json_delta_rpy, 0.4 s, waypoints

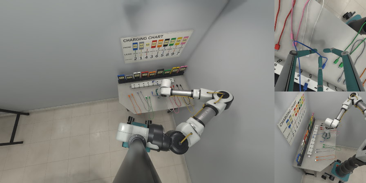R 431 -154 44, 0 0 -100, -38 92 0, 26, tips 0 -19 199, 17 10 200, -17 10 199. Base. Camera 34 3 1098, 35 8 -93, 20 -98 0

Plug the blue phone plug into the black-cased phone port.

{"arm": {"position": {"x": 15.4, "y": 25.8, "z": 22.8}, "rotation": {"roll": 2.6, "pitch": -3.6, "yaw": -26.7}, "thumb": {"thumb_x": 0.0, "thumb_y": 0.8, "thumb_z": 0.0}, "index": {"index_x": 0.0, "index_y": 0.1, "index_z": -0.1}, "middle": {"middle_x": 0.7, "middle_y": -0.5, "middle_z": -0.1}}, "base": {"forward": 0.0, "left": 0.1, "turn_left": 0.0}}
